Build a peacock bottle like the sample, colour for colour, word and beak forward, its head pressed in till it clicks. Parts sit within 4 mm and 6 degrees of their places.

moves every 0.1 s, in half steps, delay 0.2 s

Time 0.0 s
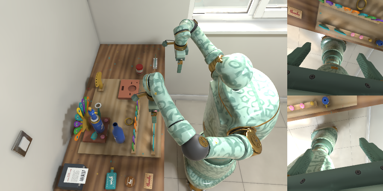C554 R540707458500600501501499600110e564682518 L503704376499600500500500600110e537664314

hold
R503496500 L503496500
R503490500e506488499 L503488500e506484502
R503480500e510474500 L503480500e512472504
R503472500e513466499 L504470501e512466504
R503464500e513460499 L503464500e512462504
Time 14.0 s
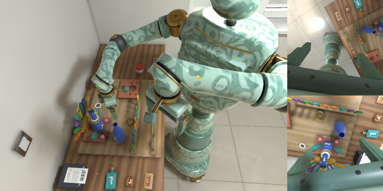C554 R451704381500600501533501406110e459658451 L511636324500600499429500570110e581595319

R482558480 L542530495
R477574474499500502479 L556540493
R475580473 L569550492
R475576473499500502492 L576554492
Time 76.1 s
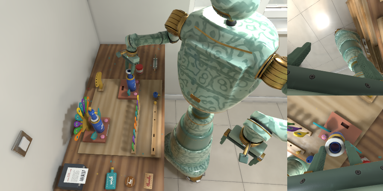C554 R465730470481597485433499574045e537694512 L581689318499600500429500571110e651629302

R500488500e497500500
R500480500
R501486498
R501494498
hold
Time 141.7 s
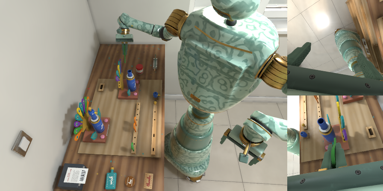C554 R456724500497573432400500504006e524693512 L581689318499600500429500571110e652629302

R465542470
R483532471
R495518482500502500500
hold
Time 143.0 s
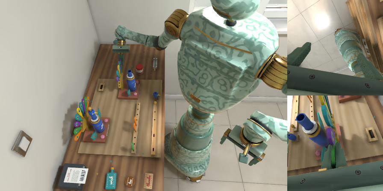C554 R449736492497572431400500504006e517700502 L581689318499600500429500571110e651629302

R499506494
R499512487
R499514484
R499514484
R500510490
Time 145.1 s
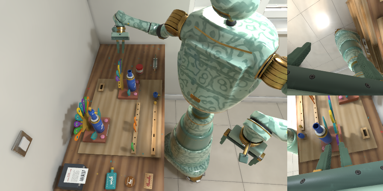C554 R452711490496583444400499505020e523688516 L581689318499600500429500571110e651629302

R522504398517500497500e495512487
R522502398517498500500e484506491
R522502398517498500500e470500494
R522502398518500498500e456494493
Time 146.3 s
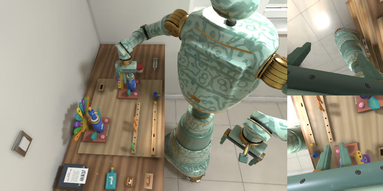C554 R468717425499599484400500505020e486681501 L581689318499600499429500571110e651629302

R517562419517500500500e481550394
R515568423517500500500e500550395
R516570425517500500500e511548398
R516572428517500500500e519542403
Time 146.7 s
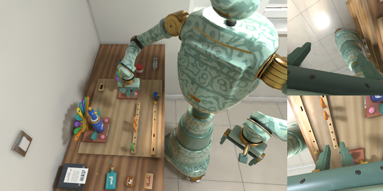C554 R472728410499600497400500506023e481691479 L581689318499600499429500571110e651629302

R513570436514500500500e525536412
R509558460e528528446
R504544483502498501500e524520480
R500524497
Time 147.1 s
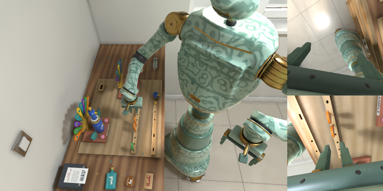C554 R475744396500600509400500506023e486699461 L581689317499600500429500571110e651629302

hold
R498500499499500502500
hold
R501502498
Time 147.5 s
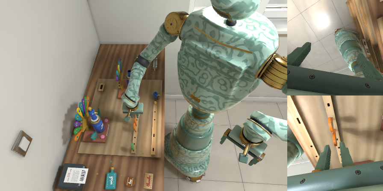C554 R475748396500600510400499505023e488700461 L581689318499600500429500571110e651629302

R500514500
R500532500
R500552500
R500566500
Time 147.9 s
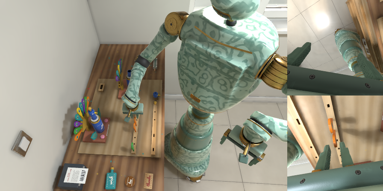C554 R475752395500600510400499505023e489701460 L581689318499600500429500571110e651629302

R500562500
R500548500
R500526500
R500510500
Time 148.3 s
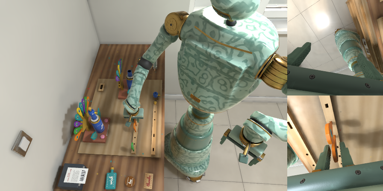C554 R475764395500600510400499505023e492703459 L581689317499600500429500571110e651629302

hold
hold
R500498500500502500484
hold
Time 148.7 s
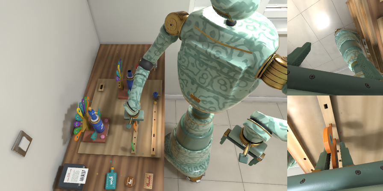C554 R475767395499600509400499505023e493704459 L581689318499600500429500571110e651629302

hold
R500500500
R500496500500500500497
R500474500
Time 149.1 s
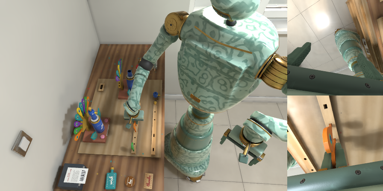C554 R475767395500600510400499506006e493704459 L581689318499600500429500571110e651629302

R500448503499500502500
R497428518494500501507
R496418534490500500500
R493414549484498501500e482476575
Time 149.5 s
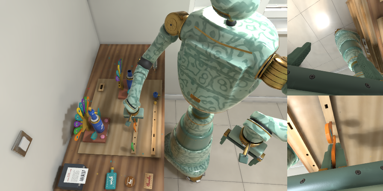C554 R474756396499600507400498506005e490702463 L581689317499600500429500571110e651629302

R491416558481498499500
R494416561481500499500
R492418563480500501500
R492422568478500500500e499442602
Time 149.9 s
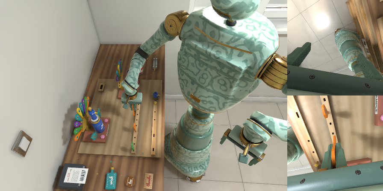C554 R473735410498600492400498506006e486694481 L581689318499600500429500571110e651629302

R490430574478500500500e518440607
R489444582478500500500e542444610
R489456590477498501500e577462603
R488472594479498502500e609494581
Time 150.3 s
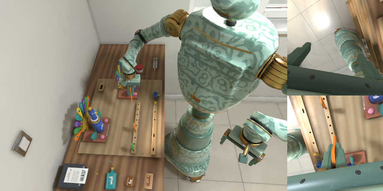C554 R470721426498597475400500505006e490682505 L581689318499600500429500571110e652629302

R486486600481500503500e626516554
R484496603482502502500e624520536
R484500606482502502500e612514522
R484500606482500502500e594508512
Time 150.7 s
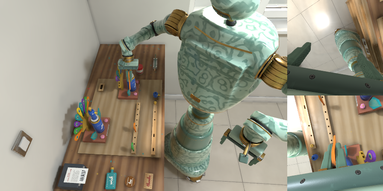C554 R467718445498592461400500505006e515683518 L581689318499600500429500571110e652629302

R485500605480500501500e574504506
R487498603479500502500e555500505
R485498605479500502500e538496505
R485498605480500501500e520492507
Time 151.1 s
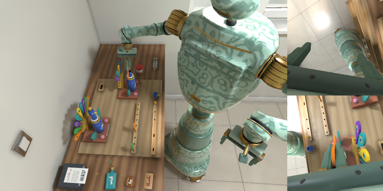C554 R464718467497585448400500504006e532684520 L581689318499600500429500571110e651629302

R484500603482502502500
R485502602480502501500
R486508600479500502500
R487534588479500502500
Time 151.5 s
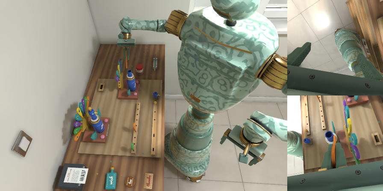C554 R460718492497574433400500504006e534682522 L581689318499600500429500571110e652629302

R488560572477500501500
R488580552479500502500
R484588530483502503500
R467572499490502500500
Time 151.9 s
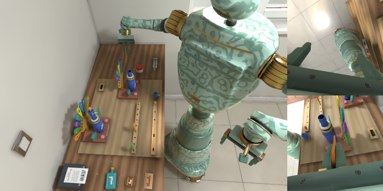C554 R457731506497561421400500504006e525683521 L581689318499600500429500571110e652629302

R455548473
R465530463
R484522467
R498512482
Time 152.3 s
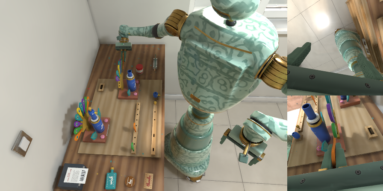C554 R450740502497559419400500504006e513688514 L581689318499600500429500571110e652629302

hold
R500500500
hold
hold
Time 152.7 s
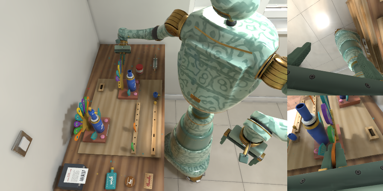C554 R449742500496559420400500505006e514689513 L581689318499600500429500571110e651629302

hold
R502500497
R500502493
R500504490
R500506490
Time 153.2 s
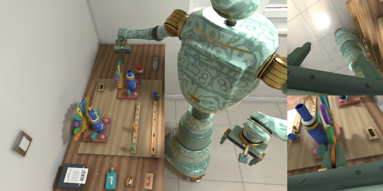C554 R449742499496559420400500505006e514690513 L581689318499600500429500571110e651629302

hold
hold
hold
R499504492
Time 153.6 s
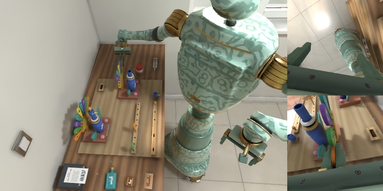C554 R449743498496559420400500505006e514690512 L581689318499600500429500571110e651629302

R499508484
R499510480
R499510480e501516484
R499506487
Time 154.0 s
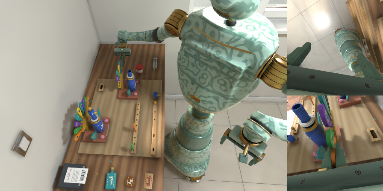C554 R449745495496559420400500505006e515692511 L581689318499600500429500571110e651629302

R501502496500500500514
hold
hold
R500500500
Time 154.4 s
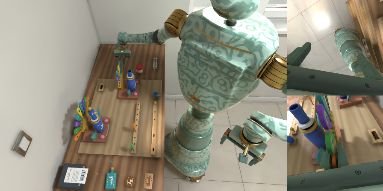C554 R449746493496559420400500505020e515693509 L581689318499600500429500571110e651629302

R499498504
R501486523
R503474544
R506464565
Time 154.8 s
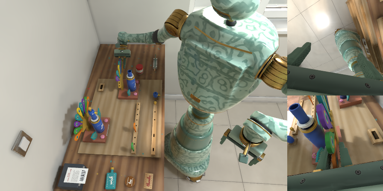C554 R449745495496559420400500505020e514692510 L581689317499600500429500571110e651629302

R507452573
R506434551503500500500
R505420521507500500500
R506410492510500500500
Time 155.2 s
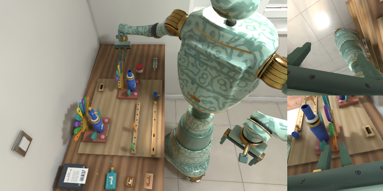C554 R450731509496561421400500505020e514684518 L581689318499600500429500571110e651629302

R509406470513500499500
R512420445514500498500
R515442423514500498500
R517468407513498499500e529512496
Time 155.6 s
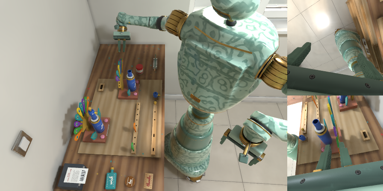C554 R452713500496569428400500505020e524678524 L581689318499600500429500571110e651629302

R518488398510498500500
R519498393510500500500
R519502393513500499500
R519502393513500499500
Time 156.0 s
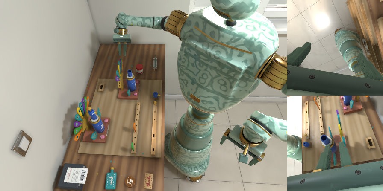C554 R456711478497576435400500505020e529681523 L581689318499600500429500571110e651629302

R519500393510500500500e483516486
R519500393510500500500e473516486
R517502395513500499500e459508489
R519500396513500499500e445502488
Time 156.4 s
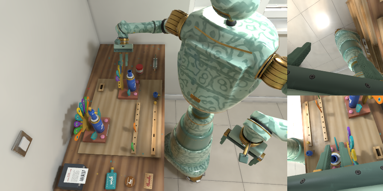C554 R461712455497582443400500505020e525683521 L581689318499600500429500571110e651629302

R517500395510500500500
R519500393510500500500
R519500393512500501500e401486470
R519506393512500501500e394486455
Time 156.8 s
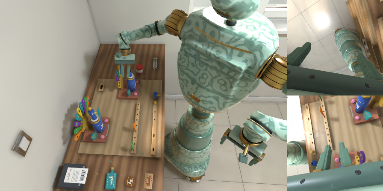C554 R464712435497586450400500505020e510682518 L581689318499600500429500571110e651629302

R519512396511500498500e395488441
R517524402513500499500e412506424
R515540408512500501503e441536407
R515554413510500500500e471558399
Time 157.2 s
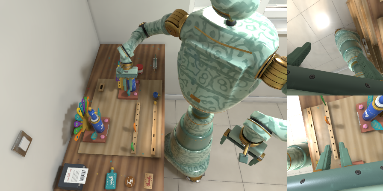C554 R469716414497591459400499505020e488681504 L581689318499600499429500571110e651629302

R515562415510500500500e491562398
R516566418512500501500e505558399
R515570423512500501500e514554403
R513572426510500500500e520546409
